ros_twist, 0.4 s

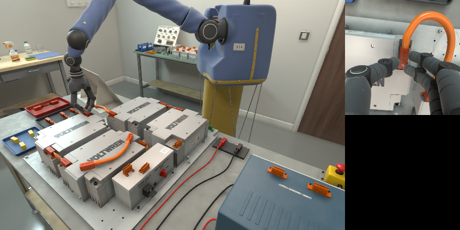R 351 -961 37, 0 0 -100, -77 64 0, 11, tips 0 -17 176, 15 20 178, -15 13 178. Base. Camera 1341 -595 538, -86 10 -50, 11 99 0

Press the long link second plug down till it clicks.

twist: {linear: {x: 0.001, y: -0.002, z: 0.000}, angular: {x: 0.00, y: 0.00, z: 0.00}}
gripper: {position: 0.000}
thumb: {thumb_x: 0.000, thumb_y: 0.012, thumb_z: 0.000}
index: {index_x: 0.000, index_y: -0.015, index_z: 0.000}
middle: {middle_x: 0.000, middle_y: -0.011, middle_z: 0.000}
cmd_vel: {linear: {x: 0.000, y: 0.000}, angular: {z: 0.000}}
